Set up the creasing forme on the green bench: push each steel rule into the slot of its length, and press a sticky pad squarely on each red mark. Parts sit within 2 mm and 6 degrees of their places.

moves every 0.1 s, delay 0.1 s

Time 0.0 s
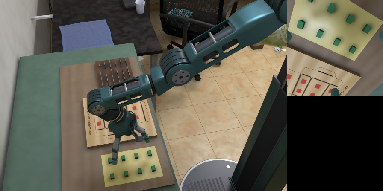C546 R482722408500600500401500484148t500416653i573542653m427542653e525639417

hold
R498501502501503502500t500506500i495497500m505497500
R494503505502507504500t500512500i490494500m510494500
R490505509503513507500t500511500i490494500m510494500
R485506513505519510500t500508500i491495500m509495500
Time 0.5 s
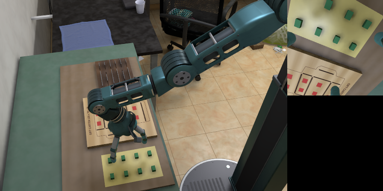C546 R480723410495600503400495493130t500427653i563537653m437537653e526641418

R485508515505523511500t500506500i491495500m509495500
R486506516505525511500t500505500i491495500m509495500
R489505516504525510500t500506500i491495500m509495500
R490503516504525510500t500507500i491495500m509495500
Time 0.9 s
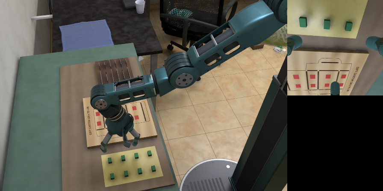C546 R474725417483597515406479527108t500434653i553530653m447530653e530646422

R493503515503525509500t500508500i490494500m510494500
R495502516502526509500t500508500i490494500m510494500
R497501515501526508500t500508500i490494500m510494500
R499501514500526507500t500508500i490494500m510494500
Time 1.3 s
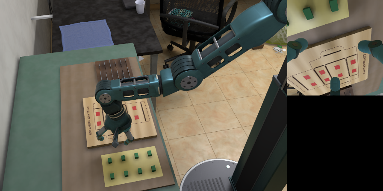C546 R471726424479594525425467558083t500445653i541524653m459524653e535652425

R501501513499526506500t500508500i489494500m511494500
R502500512499526506500t500510500i489494500m511494500
R503499510498526506500t500512500i489493500m511493500
R505499510497527505500t500512500i489493500m511493500
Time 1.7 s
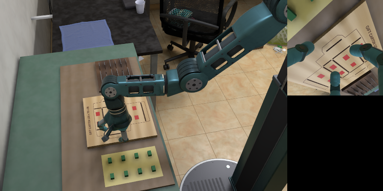C546 R472726429481593531451463579059t500455653i530517653m470517653e539656427

R507499508496527504500t500513499i488493499m512493499
R508498506495527504500t500513499i489494499m511494499
R509498505494526503500t500513500i495497500m505497500
R510498503493526503500t500512500i496498500m504498500
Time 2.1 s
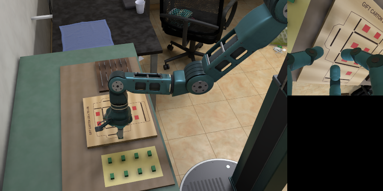C546 R475725432488594531488467594027t500472652i516509652m484509652e545661430

R510497501492526502500t500508500i499500500m501500500
R510496500492526502500t500504498i491495496m509495496
R510495498491525502500t500502500i499499500m501499500
R511494496489524501500t500503499i496498498m504498498
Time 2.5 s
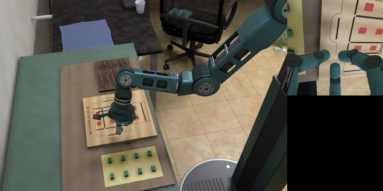C546 R479724432496597524524478595013t500482651i511506651m489506651e551665432

R510493494488524501500t500509497i491495495m509495495
R509492493488524500500t500500501i502501501m498501501
R508492493489521500500t500502499i498499499m502499499
R507493494491516500500t500497502i506504503m494504503
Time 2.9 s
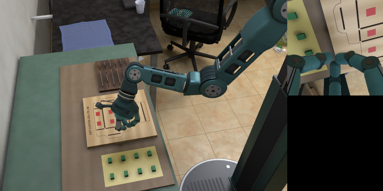C546 R484721429500600507556494583007t500486651i509505650m491505650e558668433

R504496495494509500500
R502499498497504500500
hold
hold
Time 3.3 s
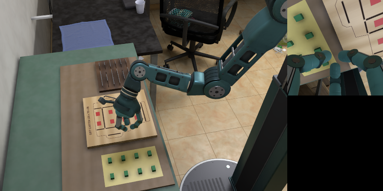C546 R485719427500600500565500576015t500484652i513508652m487508652e562670434

hold
B500500498
B500500492
B500500482
B500500472
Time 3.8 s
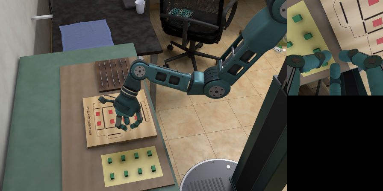C546 R485720430500600500567500574015t500484652i513508652m487508652e562670435

R500499501 B500500464
B500500456
R500500501 B500500448
R500500501 B500500441
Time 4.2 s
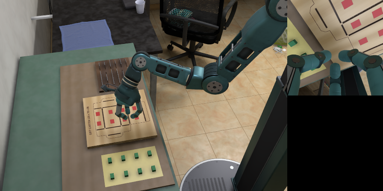C546 R485719443500600500574500567015t500484652i513508652m487508652e562670439

R500500501 B500500435
B500500430
B500500424
B500500420
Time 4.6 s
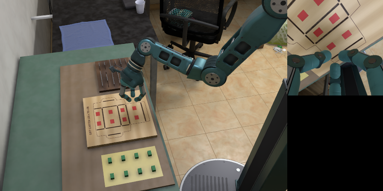C546 R491719471500600500587500549015t500484652i513508652m487508652e565670452

R500500501 B500500417
B500500415
B500500415
B500500414
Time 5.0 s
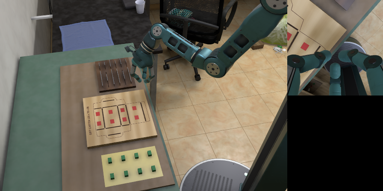C546 R503719500500600500596500527015t500484652i513508652m487508652e571670463

B500500414
B500500415
B500500419
B500500423
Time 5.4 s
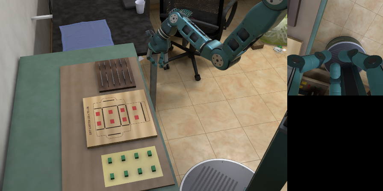C546 R520719523500600500600500506015t500484652i513508652m487508652e577670471

B500500428
B500500432
R500500499 B500500439
B500500445
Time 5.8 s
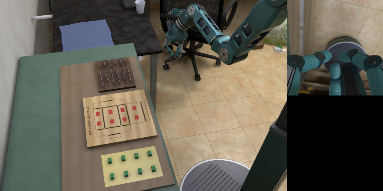C546 R543719542500600500599500483015t500484652i513508652m487508652e588670479

R499500499 B500500453
B500500461
B500500470
B500500479
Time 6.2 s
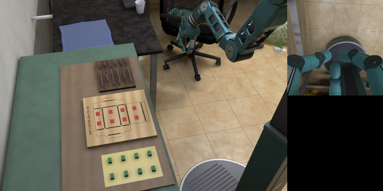C546 R556720549500600500596500471015t500484652i513508652m487508652e593670482

B500500488
R499500499 B502500495
B510500500
R499500500 B523500501
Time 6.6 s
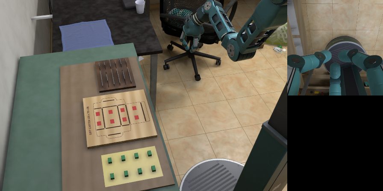C546 R558719551500600500595500469015t500484652i513508652m487508652e594670483

B537500501
B549500500
B558500500
B563500500
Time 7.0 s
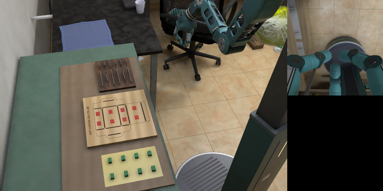C546 R548719567500600500595500469015t500484652i513508652m487508652e583670499

B565500500
B563500500
B557500501
B550500501
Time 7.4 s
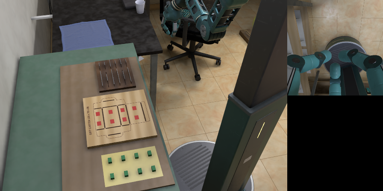C546 R535720587500600500595500469015t500484652i513508652m487508652e573670516

B539500500
B526500500
B512500500
B503500507
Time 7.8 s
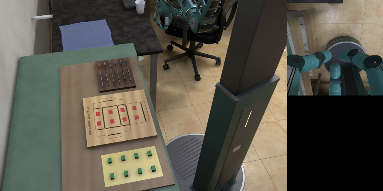C546 R527720600500600499595500470015t500484652i513508652m487508652e564670531

B499500519
B499500535
R498500500 B499500549
B500500561
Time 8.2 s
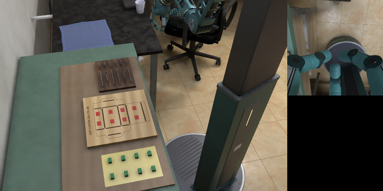C546 R518719593500600500598500478015t500484652i513508652m487508652e559670529

B500500569
R499500499 B500500574
B500500576
B500500575
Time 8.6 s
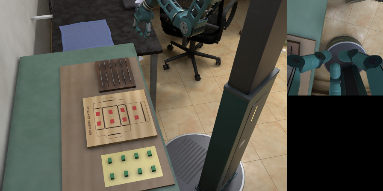C546 R498720580500600500600500496015t500484652i513508652m487508652e552670525

B500500572
B500500564
B500500553
B500500540
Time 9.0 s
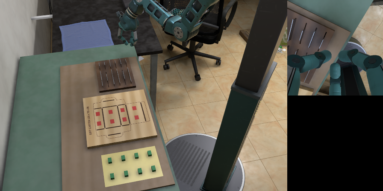C546 R479719559500600500598500517015t500484652i513508652m487508652e543670516

R501500501 B500500526
B500500511
R501500502
hold
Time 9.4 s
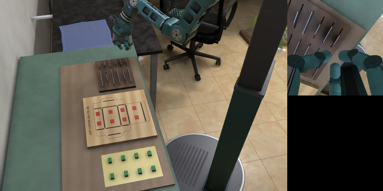C546 R476719554500600500598500522015t500484652i513508652m487508652e541670514

hold
hold
hold
hold
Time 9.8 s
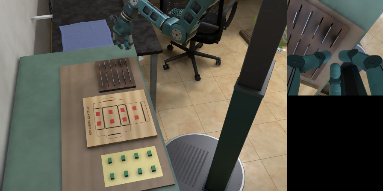C546 R476720555500600500598500522015t500484652i513508652m487508652e541670514

R500505500e500505500
R500514500e500514500
R500521500e500521500
R500523500e500523500
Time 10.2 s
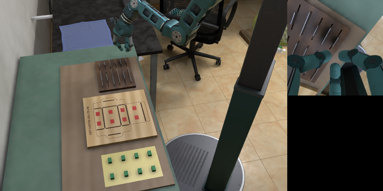C546 R476723555500600500598500522015t500484652i513508652m487508652e541672514

R500521500e500522500
R500514500e500516500
hold
hold
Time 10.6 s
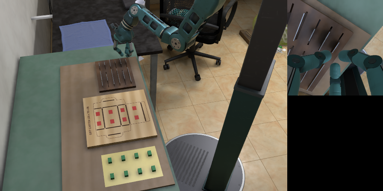C546 R476731555500600500598500522015t500484652i513508652m487508652e541681514

R500500500
hold
hold
R501512501
R503523502500501500500
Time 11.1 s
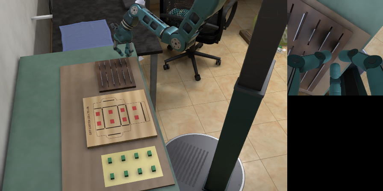C546 R476731555500600500598500522015t500484652i513508652m487508652e541681514

R503525501
R501519501
R500514500
R500510500
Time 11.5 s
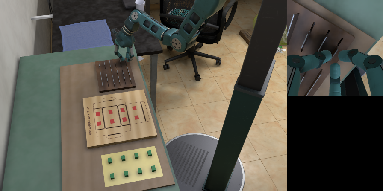C546 R477740555500600500598500521015t500484652i513508652m487508652e542681514

R500505500
hold
hold
Rt500503500i498499500m502499500
Rt500505500i496498500m504498500
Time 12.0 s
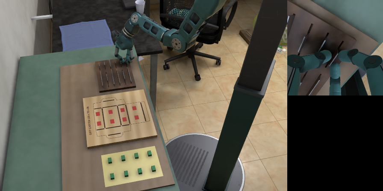C546 R477742555500600500598500521015t500484652i513508652m487508652e542681514

Rt500505500
Rt500505500i496498500m504498500
Rt500505500i496498500m504498500
Rt500500499i496497500m501500500
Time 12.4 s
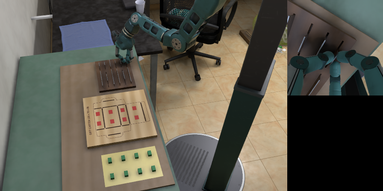C546 R477742555500600500598500521007t500489653i510506653m490506652e542681514

Rt500499499i495497499
Rt500506497i495497497m505497497
Rt500515493i487492491m515491491
Rt500522489i479488484m523487484
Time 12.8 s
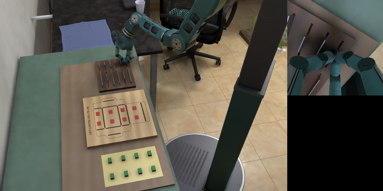C546 R477742555500600500598500521003t500489653i507504653m491505652e542681514

Rt500523486i476486481m524486481
R500495500i477486481m523486482
R500489499500499500500t500522487m522487483
R500483497500496500500i478486482m522486483
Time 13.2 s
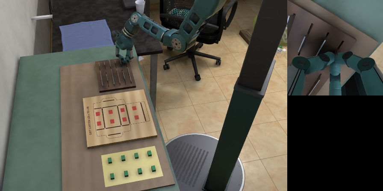C546 R477741555500600500598500521000t500491652i506503651m494503651e542681514

R500481493500491500500
R499485488500486500500
R499493482500483500500i478486482m522486482
R500497474500481499500i478486482m522486482
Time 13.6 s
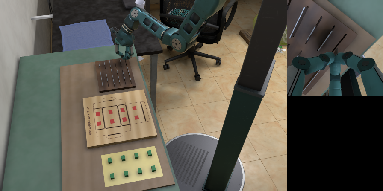C546 R477735552500600500595500533000t500491652i506503651m494503651e542681513

R500498466500481499500i478486482m522486482
R499498463500481500500i479486482m521486482
R499498462499481500500t500522486i479485482m521486482
R500499463499481500500i479485483m521485483
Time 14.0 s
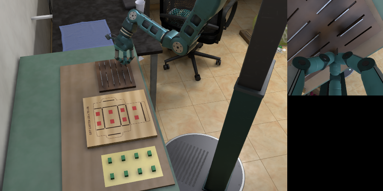C546 R476733540500600501582499557000t500491652i506503651m494503651e543683509

R499499463499480500500i479485482m521485483
R499499463500480500500i479485482m521485483
R499499463500481500500i479485483m521485483
R500500463499481500500i479485483m521485483
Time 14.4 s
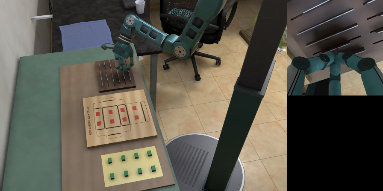C546 R476733524500600501563500578000t500491652i506503651m494503651e543684505

R500500463499481500500i479485483m521485483
R500501464499481499500i479484482m521485483
R499501464500481499500i480484482m521485483
R499501463500481500500i480484483m520484483
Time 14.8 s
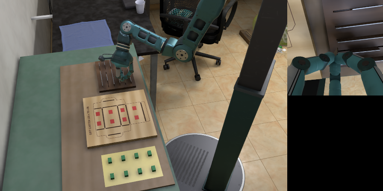C546 R476733507500600500536500593000t500491652i506503651m494503651e543684500

R499501463499481500500i480484483m520484483
R500502463499481500500i480484483m520484483
R499502464499481500500t500523486i480484483m520484483
R499502466499481500500i480484483m520484483
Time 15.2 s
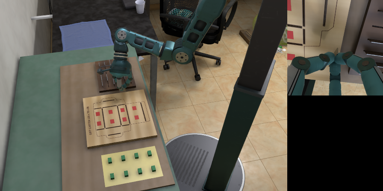C546 R475734493500600501513499599000t500491652i506503651m494503651e541684497

R499502470499481500500i480484483m520484483
R500502477500483500500i480483483m520484483
R500504485500486500500i480483483m520484483
R500508493500492500500i481483483m520484483
